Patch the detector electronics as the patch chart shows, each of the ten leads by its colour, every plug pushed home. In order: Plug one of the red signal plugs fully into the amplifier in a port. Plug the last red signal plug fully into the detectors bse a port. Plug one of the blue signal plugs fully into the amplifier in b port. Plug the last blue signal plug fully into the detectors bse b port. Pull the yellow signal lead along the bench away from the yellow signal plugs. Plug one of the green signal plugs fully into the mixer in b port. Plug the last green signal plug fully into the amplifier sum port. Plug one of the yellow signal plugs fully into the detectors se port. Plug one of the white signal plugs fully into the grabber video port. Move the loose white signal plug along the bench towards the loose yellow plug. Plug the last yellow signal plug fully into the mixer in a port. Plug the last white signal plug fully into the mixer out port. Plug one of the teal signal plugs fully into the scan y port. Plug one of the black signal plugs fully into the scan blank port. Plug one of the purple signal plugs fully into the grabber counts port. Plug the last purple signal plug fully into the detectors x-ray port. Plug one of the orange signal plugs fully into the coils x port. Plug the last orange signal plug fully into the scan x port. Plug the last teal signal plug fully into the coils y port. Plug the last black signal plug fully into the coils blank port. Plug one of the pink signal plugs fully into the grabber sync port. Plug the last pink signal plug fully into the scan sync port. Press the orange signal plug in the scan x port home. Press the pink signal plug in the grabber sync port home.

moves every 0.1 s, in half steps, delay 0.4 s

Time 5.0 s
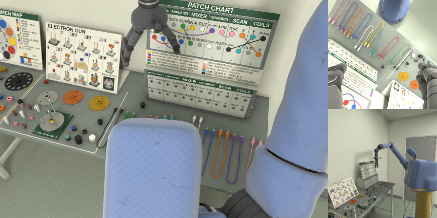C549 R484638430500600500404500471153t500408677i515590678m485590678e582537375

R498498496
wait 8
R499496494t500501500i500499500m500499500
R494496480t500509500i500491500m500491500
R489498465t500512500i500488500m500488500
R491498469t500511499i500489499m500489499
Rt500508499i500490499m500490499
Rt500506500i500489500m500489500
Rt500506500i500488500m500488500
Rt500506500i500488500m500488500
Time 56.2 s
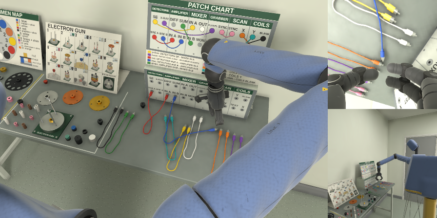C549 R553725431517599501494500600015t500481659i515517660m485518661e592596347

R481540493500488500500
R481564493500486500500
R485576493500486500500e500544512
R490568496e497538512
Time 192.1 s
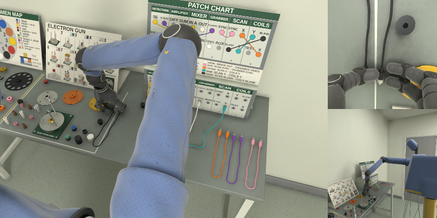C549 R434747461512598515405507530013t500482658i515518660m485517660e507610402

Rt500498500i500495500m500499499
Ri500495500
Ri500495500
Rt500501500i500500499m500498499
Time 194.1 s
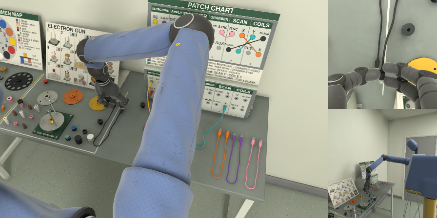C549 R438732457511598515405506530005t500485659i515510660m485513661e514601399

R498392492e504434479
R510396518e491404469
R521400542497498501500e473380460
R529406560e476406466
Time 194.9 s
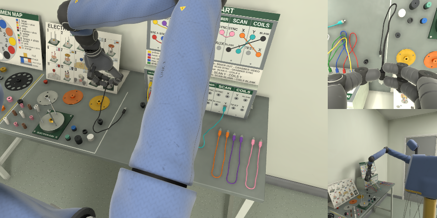C549 R438687455511598515404506529005t500485659i515510661m485513661e514562387

R519400545e482464484
R512394533e469444474
R510394522501498498500e459432467
R504404512e464442471
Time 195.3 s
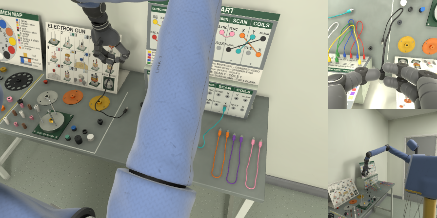C549 R445672468510598514404506528005t500485659i515510660m485513661e513556384

R500422504e478464479
R497460501e488488493
R497486501
hold
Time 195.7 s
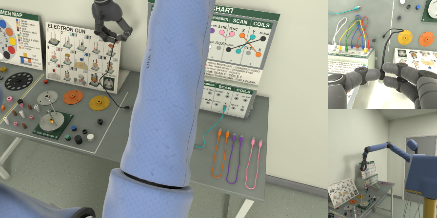C549 R448651475511598515404506527005t500484659i515509660m485513661e508544378

R497498498
R498496496500500500500
hold
R498494496
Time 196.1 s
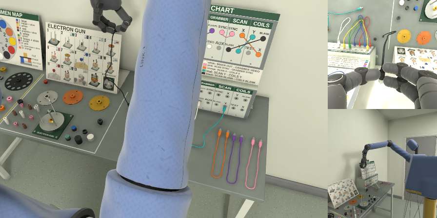C549 R449644475511598515404506527005t500484659i515509660m485513661e505538375

R497468493
R498436487e491472480
R502424478e484450462
R506432468e486448458
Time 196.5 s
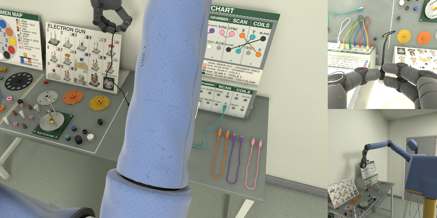C549 R449643475511598515404506527005t500484659i515509660m485513661e506538375

R507448462e502462463
R510462457e520474472
R515480450e532484475
R516492444e541488476
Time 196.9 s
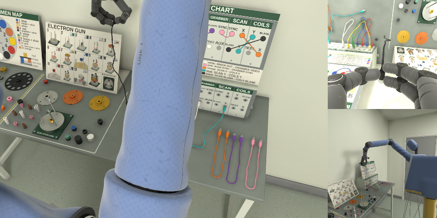C549 R450630471511598515404506527005t500484659i515509661m485513661e504528367

R516498432e548488471
R516496425t500505497e552486469
R518498422e553488467
R519498424e551492468
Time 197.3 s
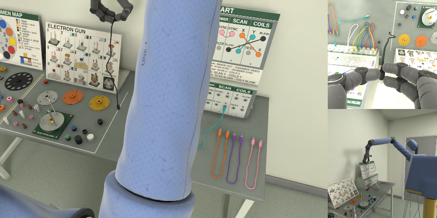C549 R452626462511598515404506527005t500484659i515509660m485513661e508524361

R517498431t500506497m500494497e547494470
R516500437e541496472
R513508445
R511520452i500495497
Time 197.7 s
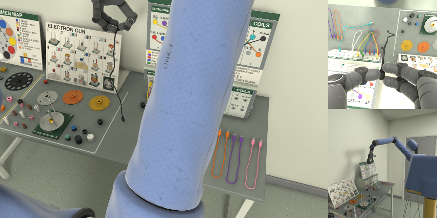C549 R457625446510598516404506527005t500485659i515510661m485513661e523519352

R508532460t500505497i500496498m500495497
R507542466
R505554473m500495498
R505562480e521526520
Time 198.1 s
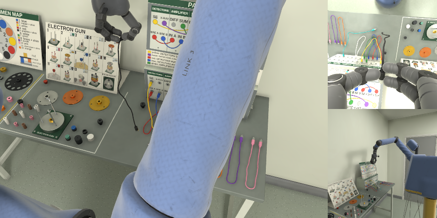C549 R461627435510598515404506527005t500485659i515510661m485513661e529519347

R523562493e527528517
R546560502e540534511
R563562509e554542508
R572566509e565556512
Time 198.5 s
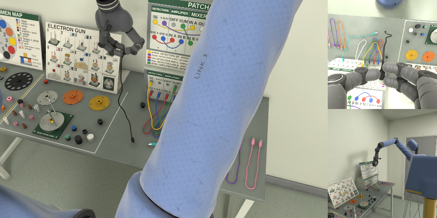C549 R463637429510598515404506527005t500485659i515510661m485513661e535522347

R574570510e569564514
R575572512e562560510
R573570512e553552505
R571568511m500495497e551548501
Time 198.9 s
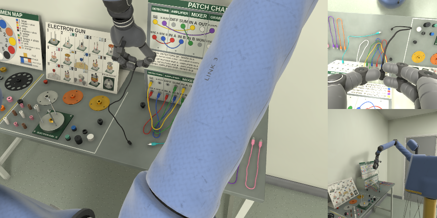C549 R475653430510598515404506527005t500485659i515510661m485513661e546531350

R572570509t500506497m500494497e549550500
R575570512e550550498
R575570512e549552497
R573568512i500495498e546550498
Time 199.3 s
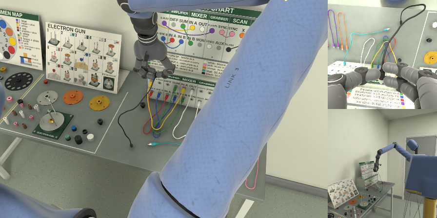C549 R492668433510598514404506527005t500485659i515510661m485513661e557542352

R574568510
R574568510e553566495
R572570509e564586492
R573570512e564596492
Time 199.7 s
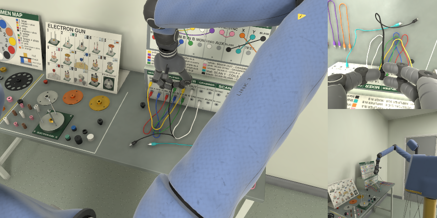C549 R508684436510598514404506527005t500485659i515509661m485513661e567552351

R575570512i500496497
R574568513i500495497
R571568514e540568489
R571570514e545586488
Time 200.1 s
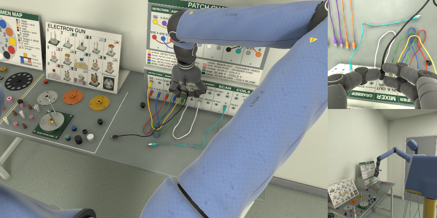C549 R522697438510598514404506527004t500485660i515509661m485513661e575563351

R569572514e536578492
R566574520
R552566523e518568502
R536552522e519572500
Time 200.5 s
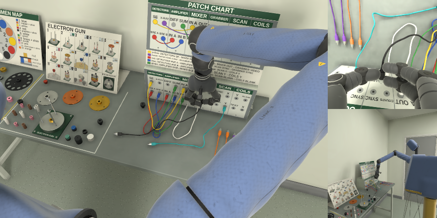C549 R540714441510598514404506527004t500485660i515509661m485513661e587582348

R523538516e511552502
R514526511e500528507
R506512506i500496497
Rt500505497m500495497
